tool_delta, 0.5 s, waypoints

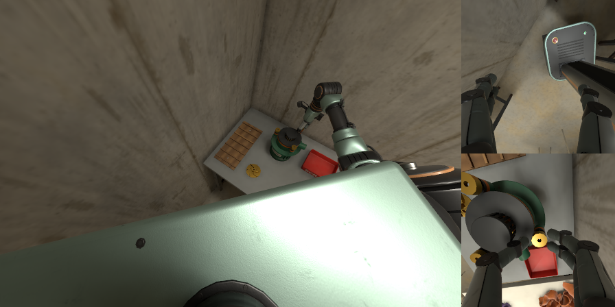R 373 665 471, 0 100 -1, 69 1 72, 29, tips 0 -23 145, 12 23 147, -12 22 147. L -273 813 -107, 0 100 0, 100 0 -4, 126, tips 0 75 146, 12 -74 147, -12 -74 147. Base. Camera 867, 0 90 44, 100 0 0

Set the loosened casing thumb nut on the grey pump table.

R502501500500501634501t500500500i500500500m500500500 L500500500t500500500i500500500m500500500 B500500500
